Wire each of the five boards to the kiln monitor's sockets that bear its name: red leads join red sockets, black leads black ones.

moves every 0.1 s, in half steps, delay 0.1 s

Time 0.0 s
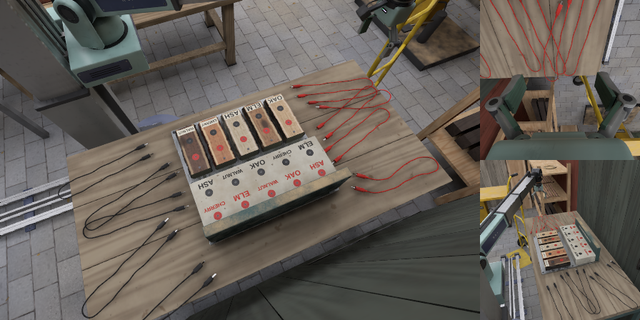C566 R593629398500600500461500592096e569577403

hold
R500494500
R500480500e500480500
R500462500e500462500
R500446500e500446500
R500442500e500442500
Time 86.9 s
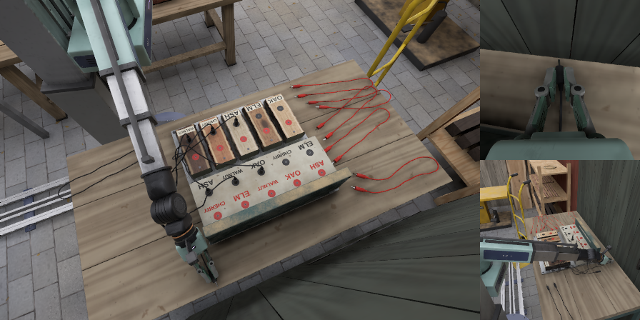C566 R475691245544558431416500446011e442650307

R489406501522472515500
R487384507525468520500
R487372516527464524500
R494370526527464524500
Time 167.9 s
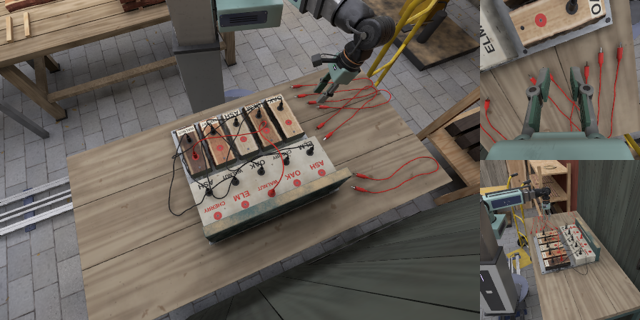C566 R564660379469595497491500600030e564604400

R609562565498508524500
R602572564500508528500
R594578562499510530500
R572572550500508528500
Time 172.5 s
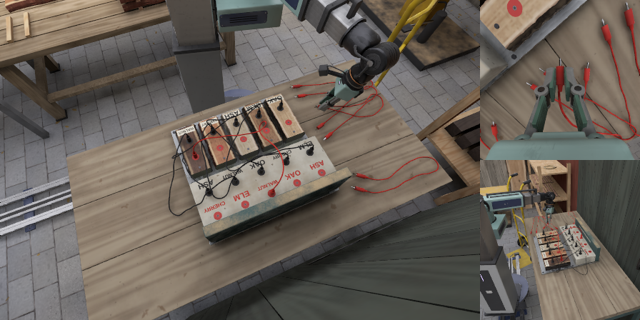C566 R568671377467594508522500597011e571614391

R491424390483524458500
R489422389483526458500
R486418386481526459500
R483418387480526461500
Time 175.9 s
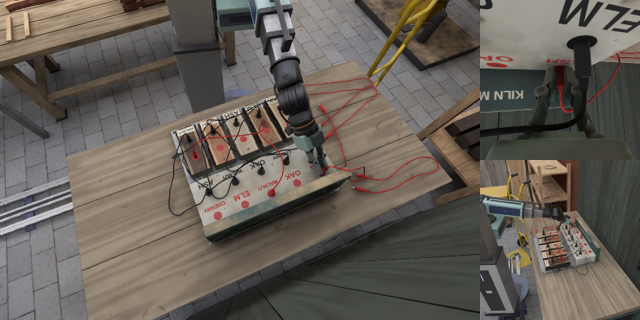C566 R558672320544569443579500561011e528628376

hold
hold
hold
R501500498500500500518
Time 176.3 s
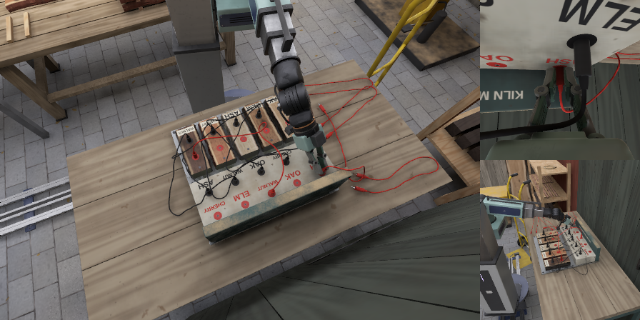C566 R558672320544570444579500562011e528627375

hold
hold
hold
R497496503502500501500
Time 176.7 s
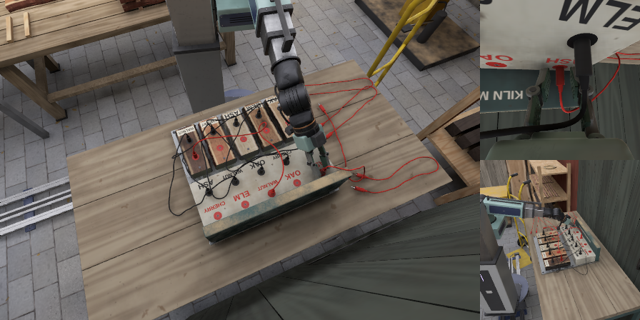C566 R558672319544570444579500562029e528627375

R492480514506496505500
R484458523512492510500
R481428531520484516500
R485404532525480523500
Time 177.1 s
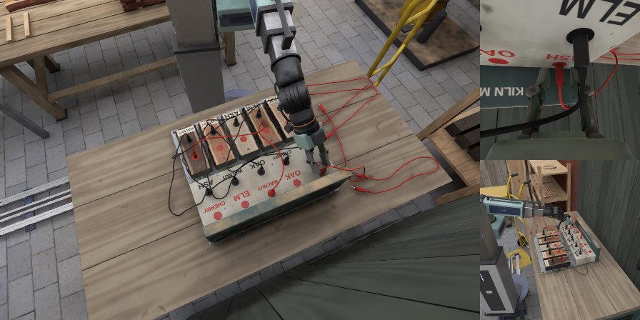C566 R557669321543573447578500563030e527624375

R495396529530476527500
R506396525530476529500
R518406522529474531500
R529418521529474531500
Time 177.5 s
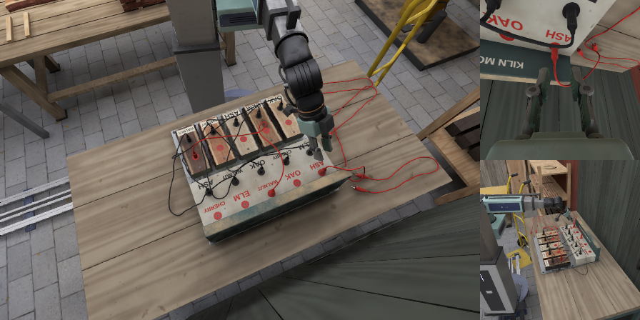C566 R555654326538585463570500572030e529605371

R538436526528474533500
R545452534526474534500
R547470543525474536500
R547488553525474536500
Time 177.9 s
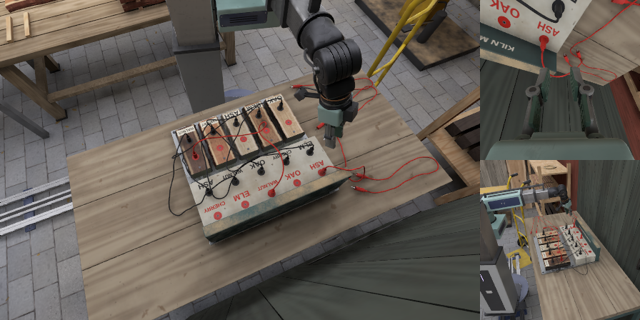C566 R560643329527594479560500580030e539591364

R548506564522474536500
R548524574521474538500
R549538586520474536500
R547550594518474538500
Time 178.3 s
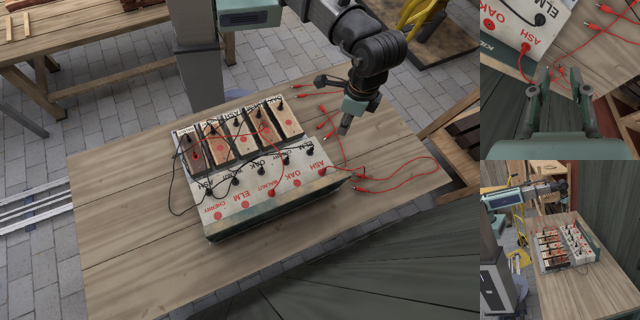C566 R567641338509599495548500588030e555588365

R544562602517472539500
R540570607516472538500
R538576610514472540500
R535578610513472538500
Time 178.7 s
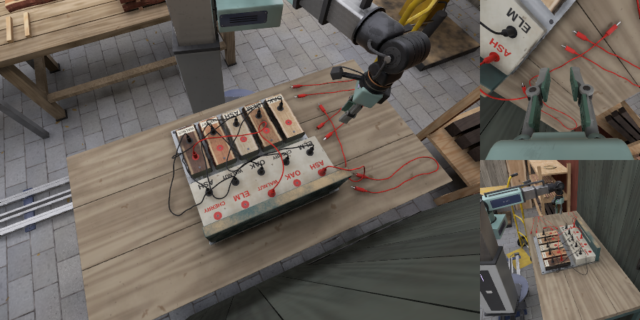C566 R575651355485599504532501595030e571597374

R533576609510472539500
R531576605509472540500
R529572598507472539500
R527566591506472541500
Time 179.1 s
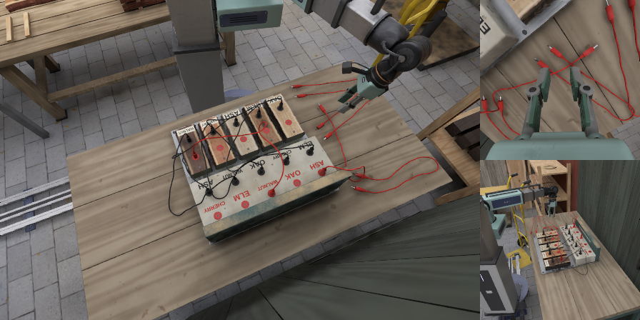C566 R580662371466594506519500598030e586610389

R526558580504472539500
R523550570501472540500
R523540554500472538500
R519532543499470540500
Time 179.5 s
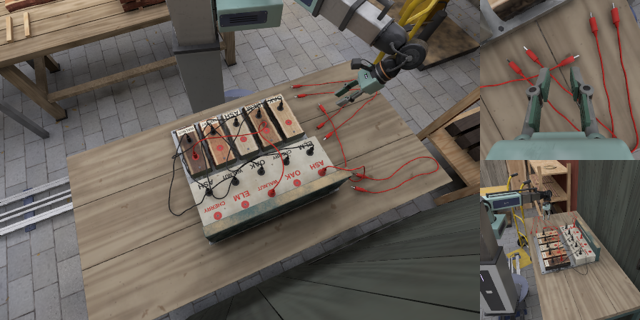C566 R584674387442582500501501600030e599624403

R516526531499470540500
R514522521497472539500
R511518512496476533500
R508514506494482526500
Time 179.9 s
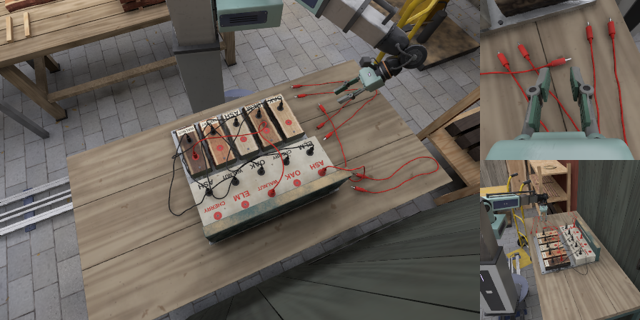C566 R587679393427567488484500599030e609635413

R503508503497488516500
hold
hold
hold
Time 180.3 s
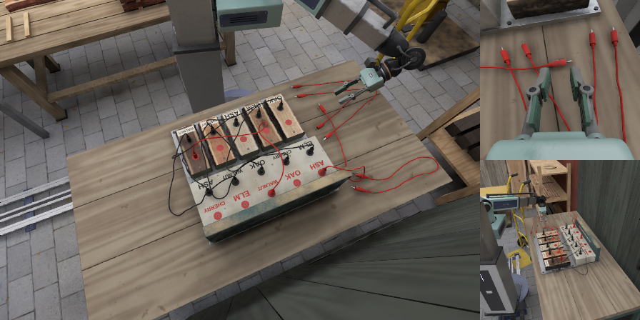C566 R588680393421558480476500597030e613641417

hold
R500498500499506494500
R500494500502514488500
R500490497503526480500
R499490494503532474500
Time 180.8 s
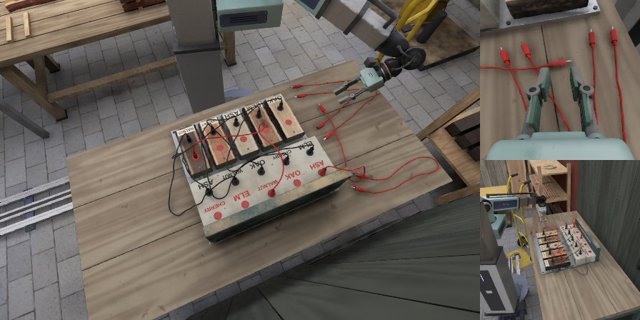C566 R588680393422559482478500598030e612640417

R501494493502538468500
R503498493501538467500
R505500494499540466500
R507504495498540468500
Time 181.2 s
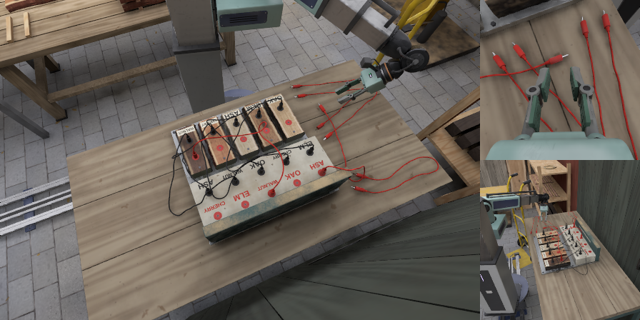C566 R588679393430571498497501600030e608633408

R508506493495540468500
R508508493495542468500
R509508495494542469500
R511508496491542472500
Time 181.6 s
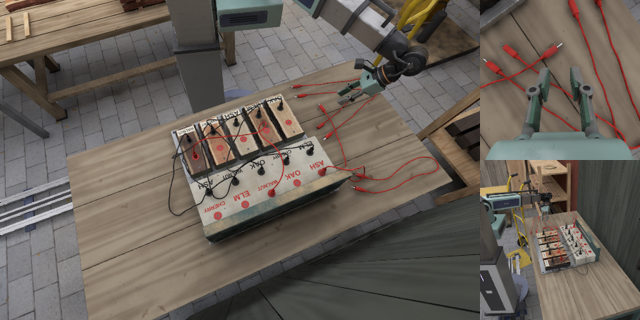C566 R589680392445583510520501598030e602628402

R514506496492544475500
R515504497489546478500
R517502498491548482500
R517500501491548485500
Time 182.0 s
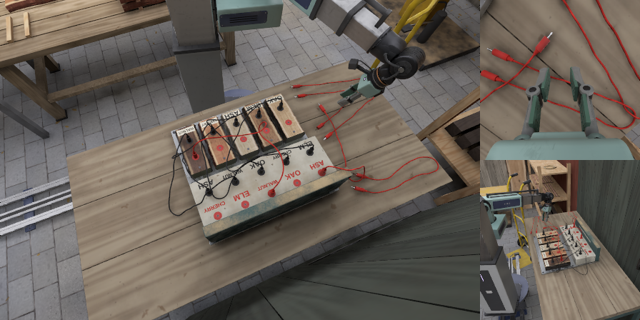C566 R591681391459590517540500592030e596625398

R520496503495550491500
R522494505497550495500
R522492505500552500500
R522492505503552503500
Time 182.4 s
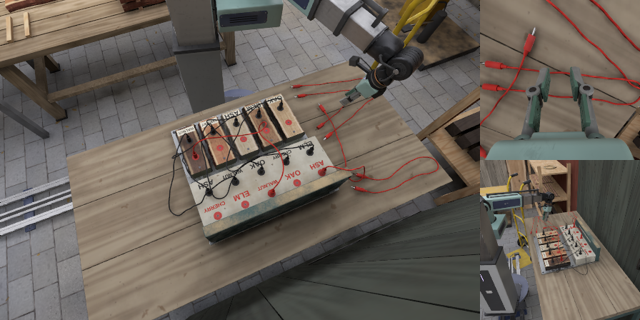C566 R594680391472593523563500578030e592623396

R523490506508550506500
R523490506512548507500
R522490508517548508500
R521490506521546509500
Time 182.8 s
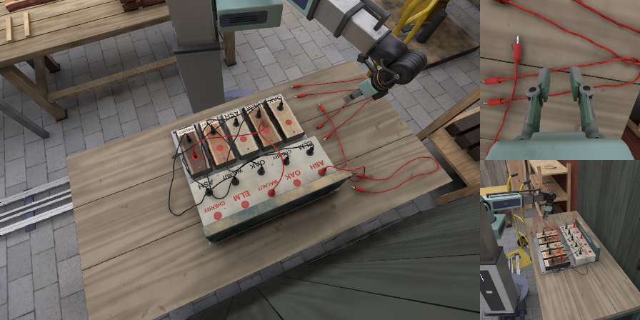C566 R597679392478592532582500557030e593623392

R518492507524546509500
R516494505527544509500
R516496505528544507500
R512496504529542505500
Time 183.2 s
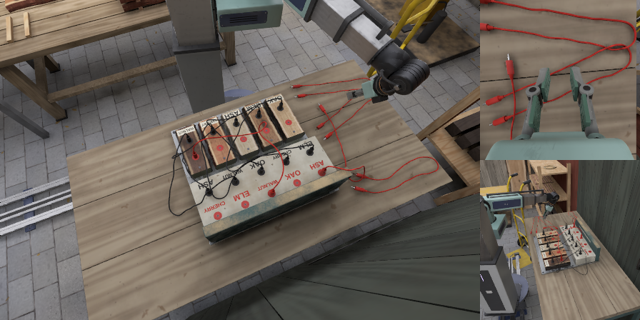C566 R601678393485586549595500530030e593625384

R510498503529542505500
R506500502529542503500
R504500501524536502500
R502500501518530499500
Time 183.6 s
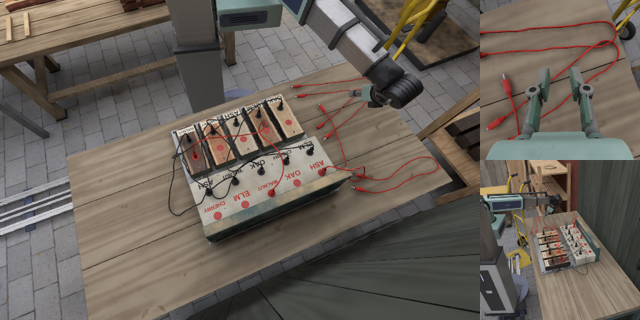C566 R603677394494578562599500510030e590629377

R502500501513518500500
hold
hold
hold
